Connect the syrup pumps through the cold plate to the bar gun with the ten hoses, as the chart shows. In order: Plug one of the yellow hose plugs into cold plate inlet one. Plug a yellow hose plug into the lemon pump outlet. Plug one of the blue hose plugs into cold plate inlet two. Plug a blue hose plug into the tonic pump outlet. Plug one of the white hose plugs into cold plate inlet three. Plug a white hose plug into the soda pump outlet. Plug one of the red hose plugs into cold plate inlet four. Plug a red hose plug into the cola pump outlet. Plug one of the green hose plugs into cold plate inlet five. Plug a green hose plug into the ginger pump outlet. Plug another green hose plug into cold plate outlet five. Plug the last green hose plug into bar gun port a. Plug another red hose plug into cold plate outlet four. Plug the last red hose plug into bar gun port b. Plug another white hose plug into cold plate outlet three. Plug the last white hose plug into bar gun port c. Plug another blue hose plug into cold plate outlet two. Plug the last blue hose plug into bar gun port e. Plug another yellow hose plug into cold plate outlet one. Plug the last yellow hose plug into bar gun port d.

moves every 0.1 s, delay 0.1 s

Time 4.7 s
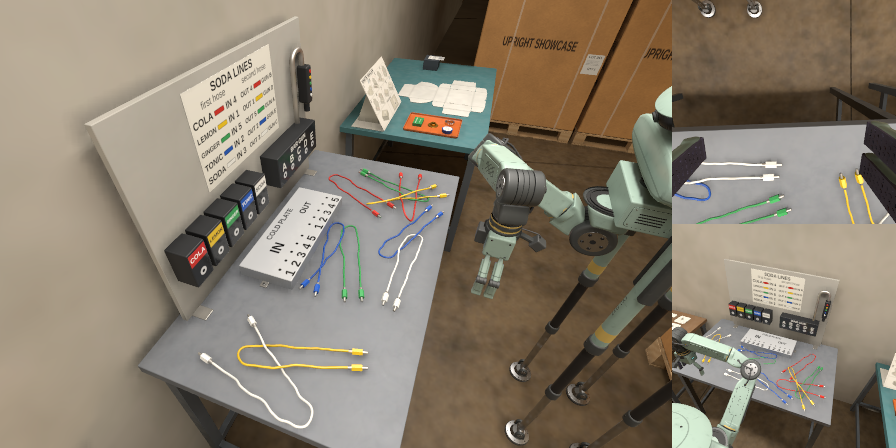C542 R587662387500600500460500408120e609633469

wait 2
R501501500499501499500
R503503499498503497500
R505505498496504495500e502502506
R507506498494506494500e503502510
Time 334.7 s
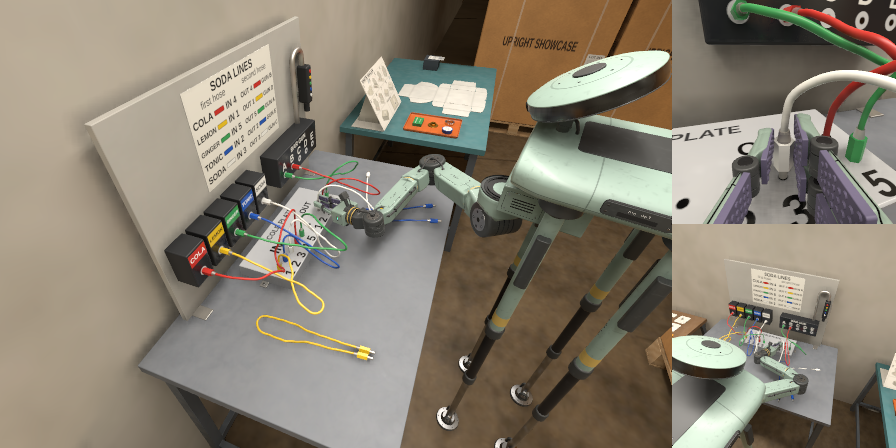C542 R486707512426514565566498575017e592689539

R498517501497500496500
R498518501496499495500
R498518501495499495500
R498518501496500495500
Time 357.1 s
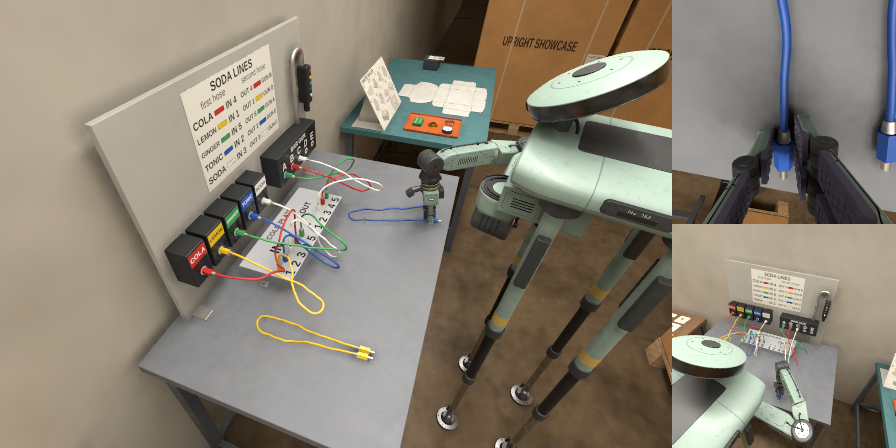C542 R589723509515599498510500600017e668667529

R499474500501500501500e502486498
R496462500501501504500e504481495
R490451500502504513500e514488488
R483445501503507522500e521499484
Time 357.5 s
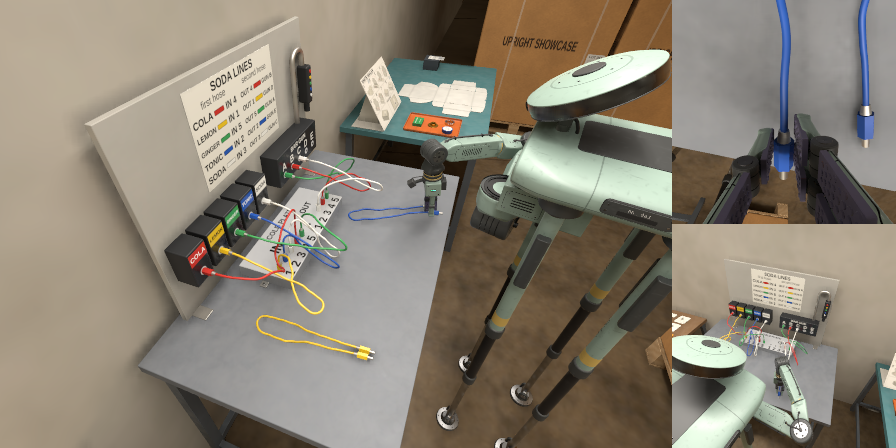C542 R587708509506600501512499599017e670661526

R477443501503507526500e520504486
R473442502502507527500e513504490
R471443502501508527500e509505494
R470442502501508528500e507507497
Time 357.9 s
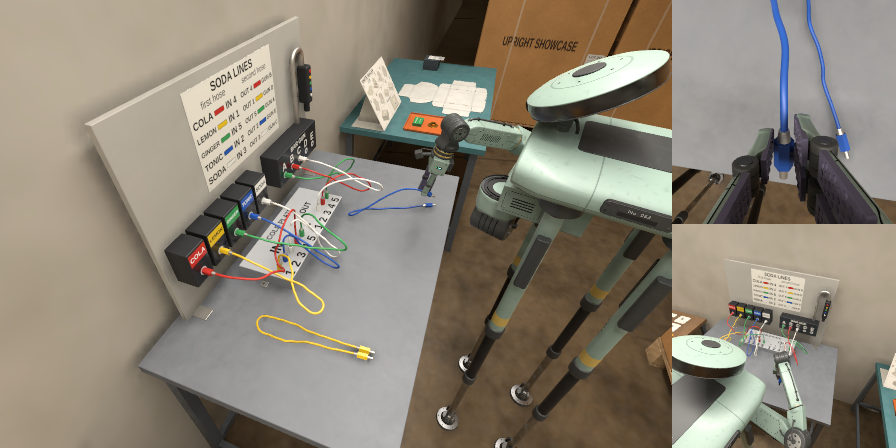C542 R578687510474596505521500598017e676662522

R471442501500507529500e504508498
R471441501500506529500e501507500
R472440502499506529500e500508502
R473439502498505529500e498507503
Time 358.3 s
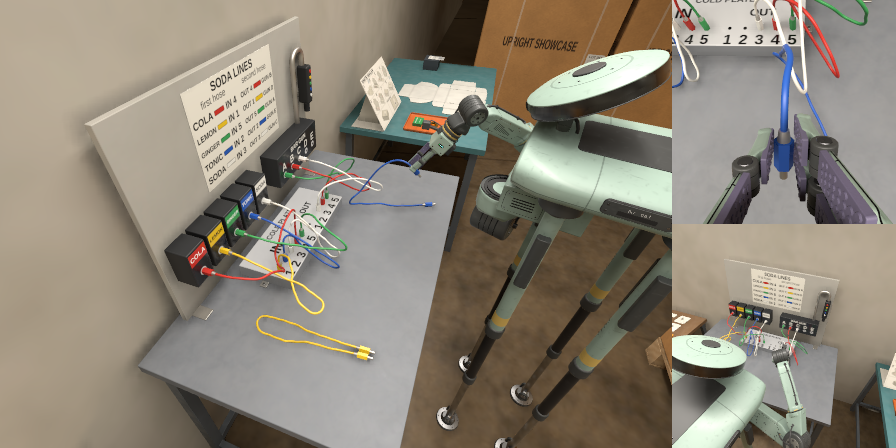C542 R566663510440579510529510595016e677663521

R476438502498505529500e497507504
R478436501498505530500e496506504
R481435501497504531500e496509505
R483434501497503531500e494506505
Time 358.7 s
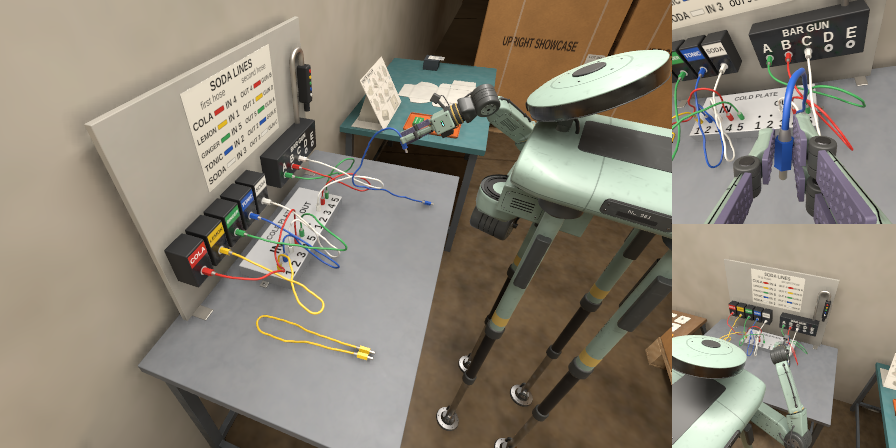C542 R556637510414550513529525592015e675664523

R487434501497502530500e494506506
R489434501496501530500e493504506
R493433501496500530500e492502506
R495433500496500530500e491500507
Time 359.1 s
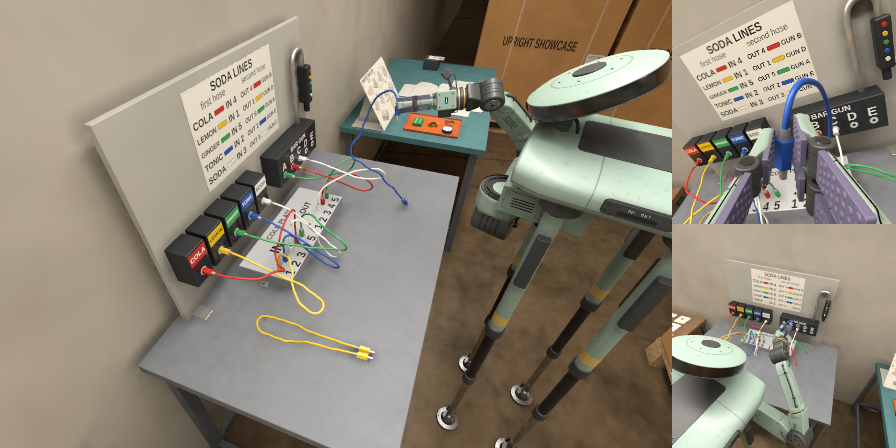C542 R551610511402512514518540590015e673665525

R498434500496500530500e487499509
R500434500496499530500e484500512
R501433500497497530500
R501436499497497529500
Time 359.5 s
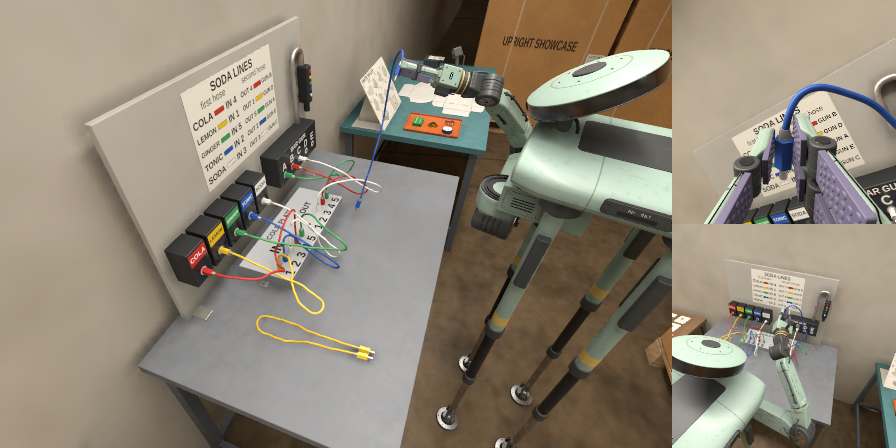C542 R550579510406468513495549587015e664663530

R501445500498497525500
R502455500498497520500
R502467500499498513500
R501481500
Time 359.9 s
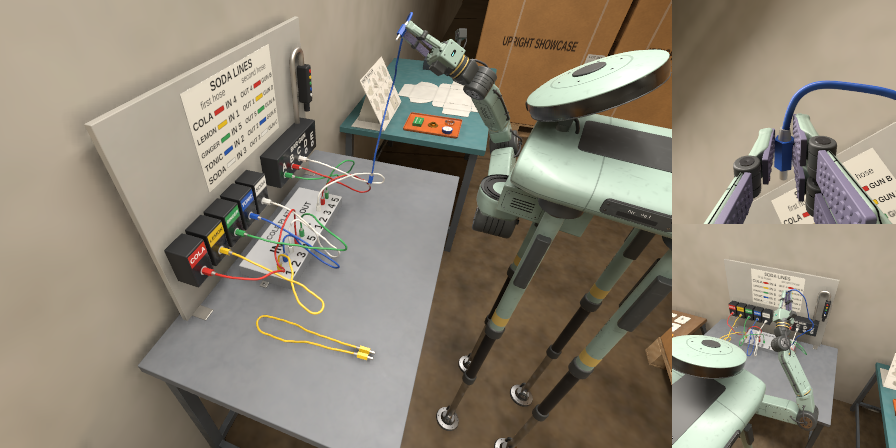C542 R551561510417445511479548585015e651664537

R500491500
hold
hold
R500500500
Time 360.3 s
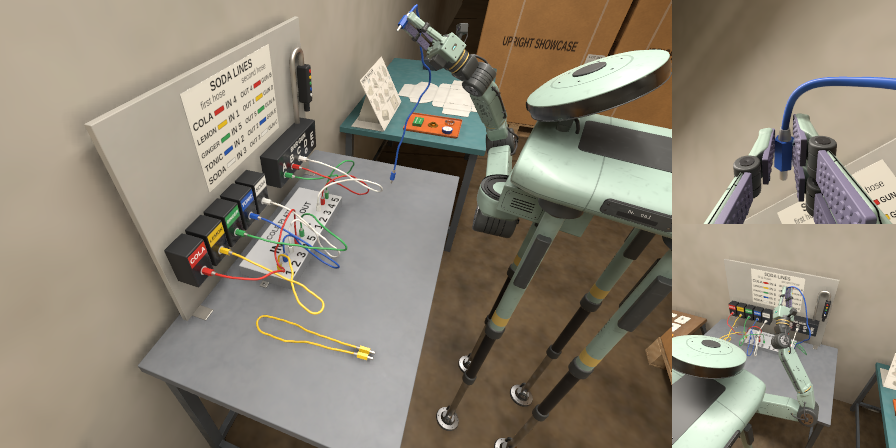C542 R551558510419443511478547585015e648662538

hold
hold
hold
hold
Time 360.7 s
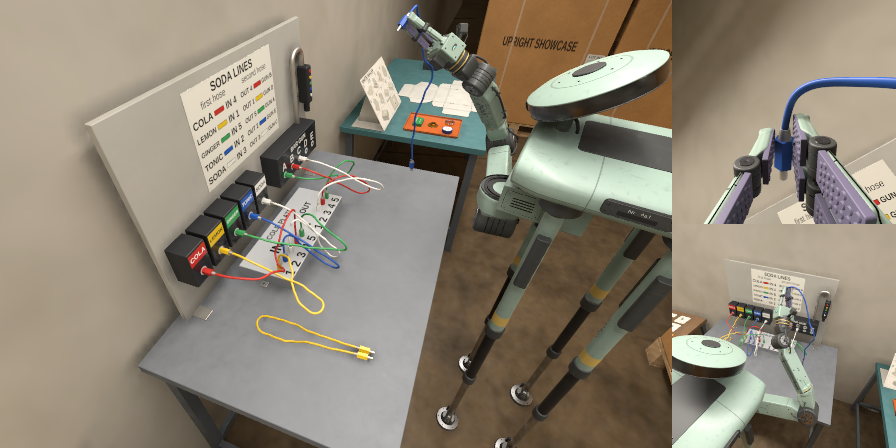C542 R551558510419443511478547585015e648662538

hold
hold
hold
hold
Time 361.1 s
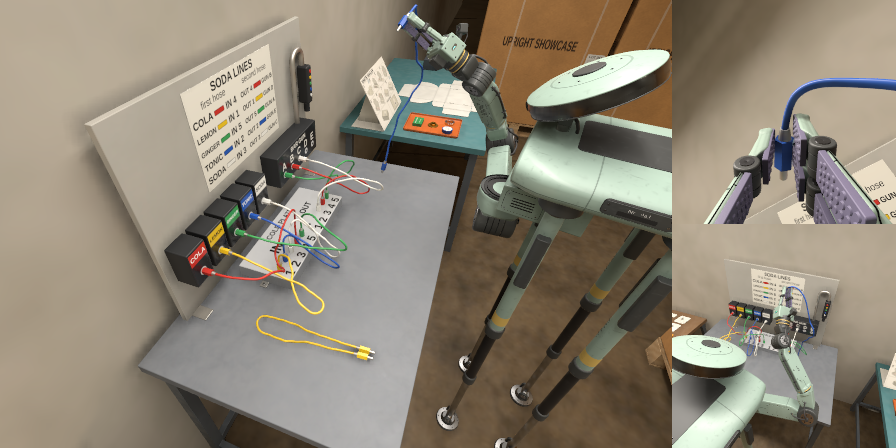C542 R551558510419443511478547585015e648662538

hold
hold
hold
hold
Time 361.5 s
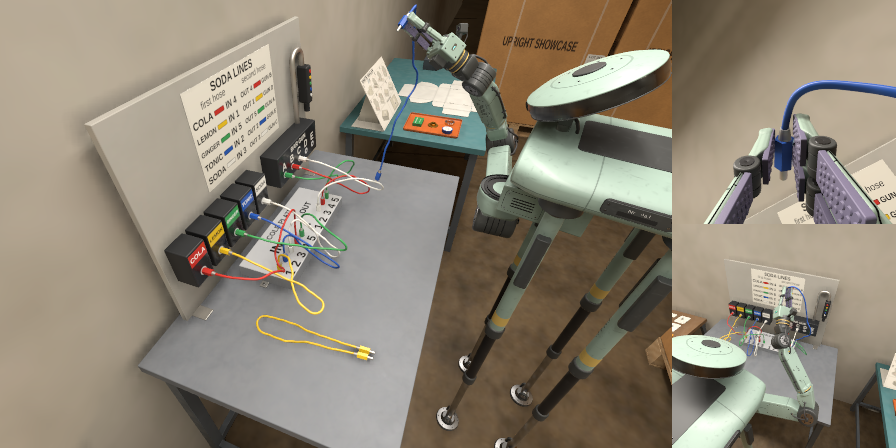C542 R551558510419443511478547585015e648662538

hold
hold
hold
hold
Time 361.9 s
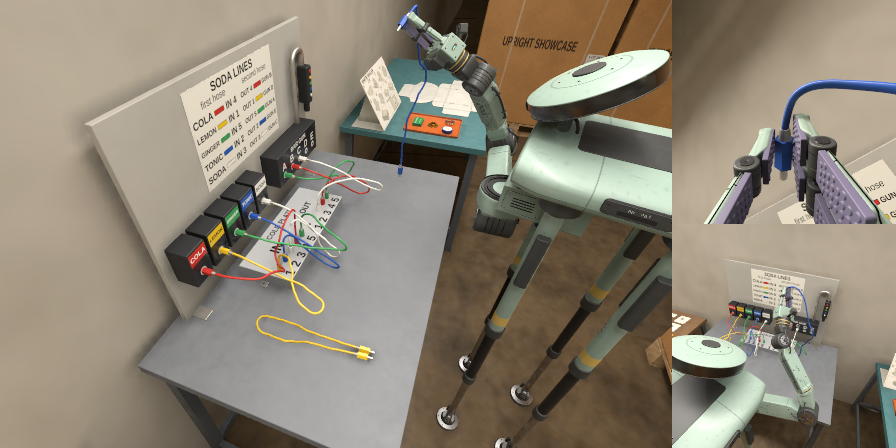C542 R551558510419443511478547585015e648662538

hold
hold
hold
hold
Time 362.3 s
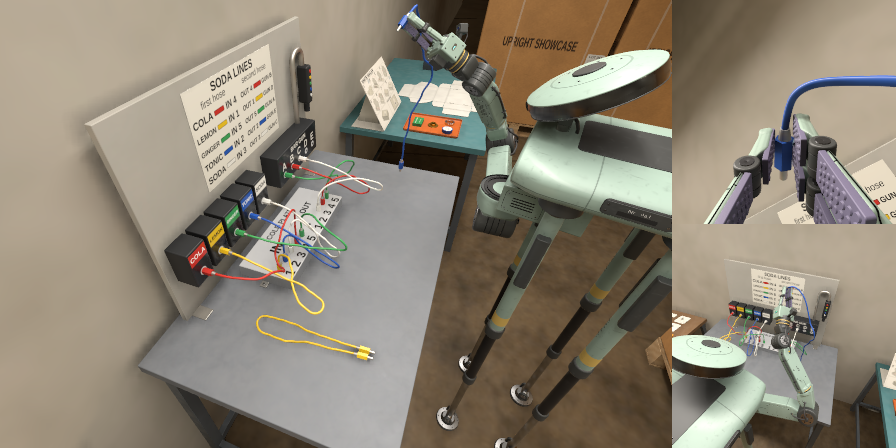C542 R551558510419443511478547585015e648662538

hold
hold
hold
hold
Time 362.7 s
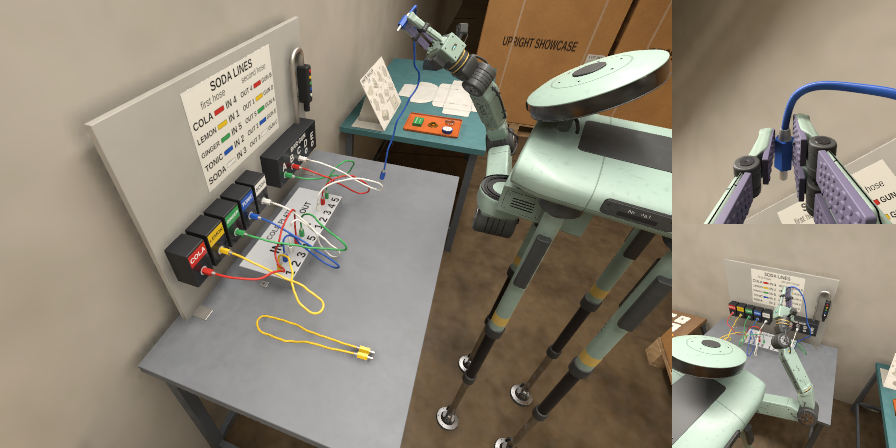C542 R551558510419443511478547585015e648662538

hold
hold
hold
hold
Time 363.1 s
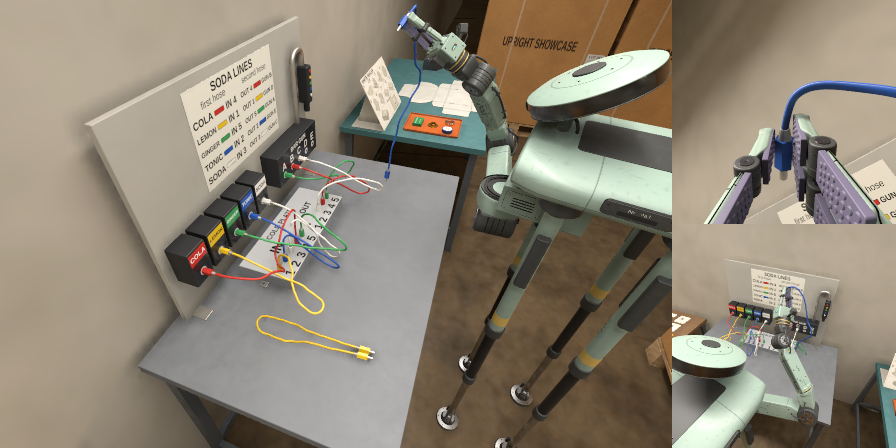C542 R551558510419443511478547585015e648662538

hold
hold
hold
hold
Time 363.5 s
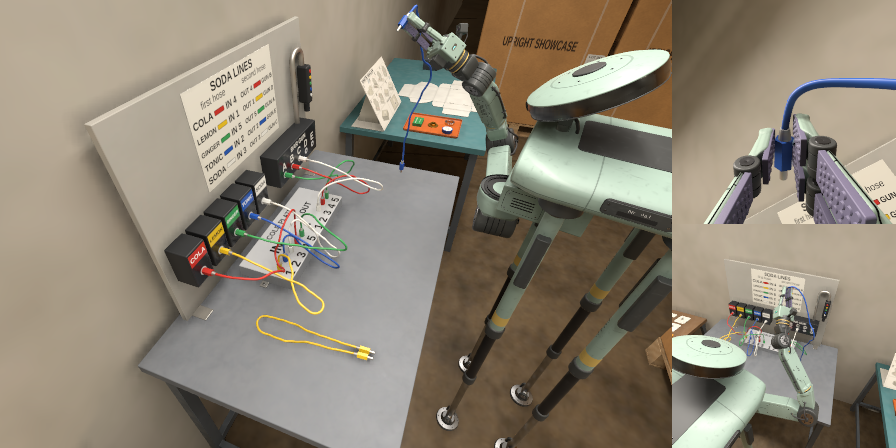C542 R551558510419443511478547585015e648662538

hold
hold
hold
hold
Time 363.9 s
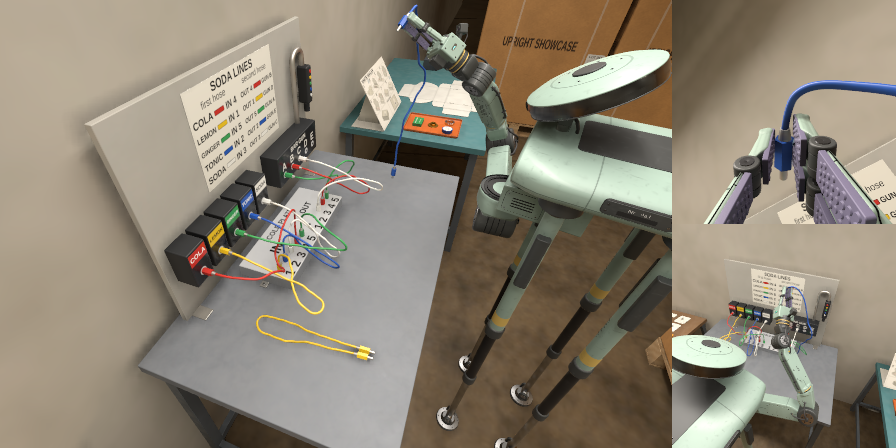C542 R551558510419443511478547585015e648662538

hold
hold
hold
hold
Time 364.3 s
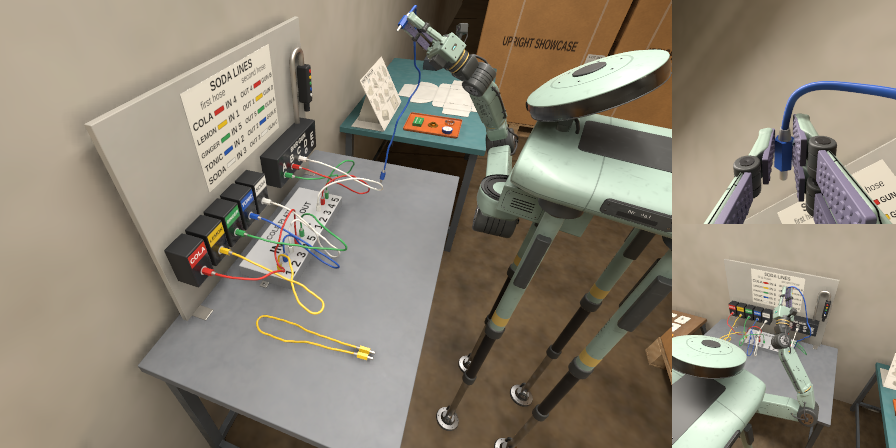C542 R551558510419443511478547585015e648662538

hold
hold
hold
hold
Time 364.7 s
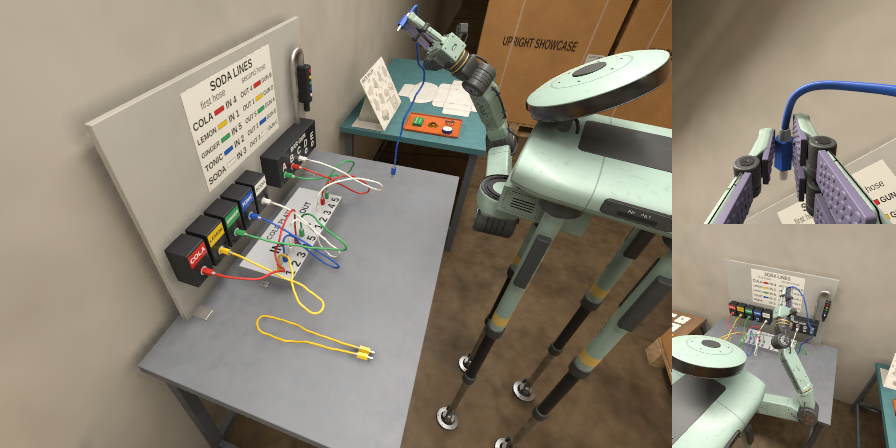C542 R551558510419443511478547585015e648662538

hold
hold
hold
hold
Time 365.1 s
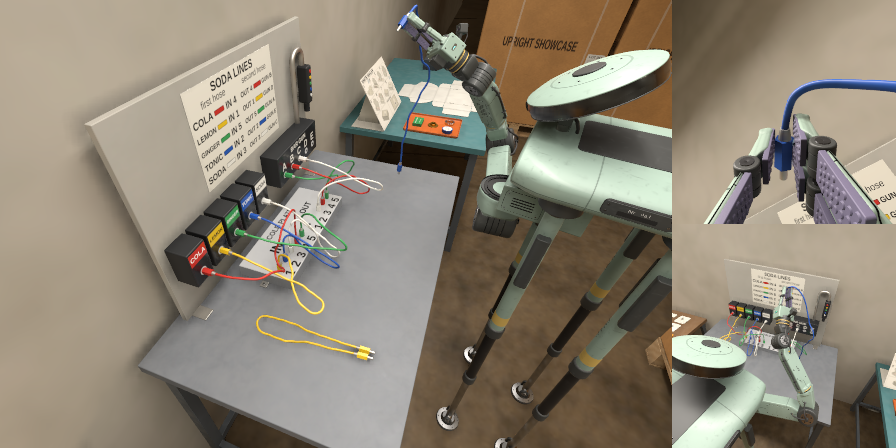C542 R551558510419443511478547585015e648662538

B500497500
B499490500
B497480500
B496471500
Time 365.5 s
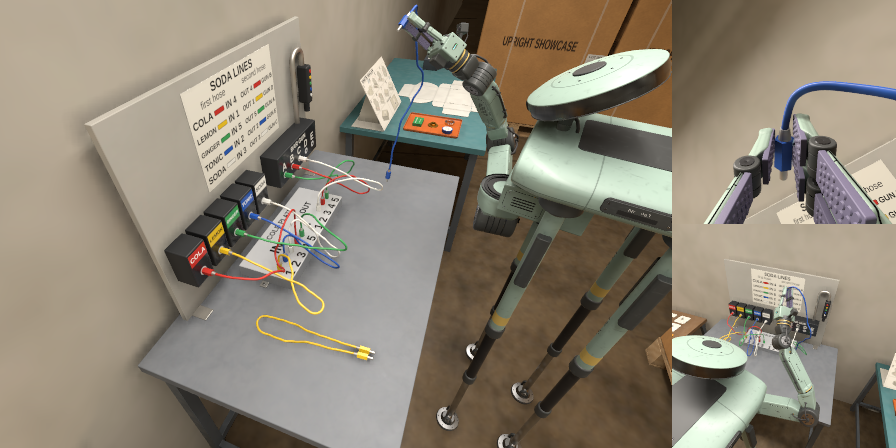C542 R553558513419443511478547585015e650662541

B496466500
B496467500
R499500500 B496471500
B497477500
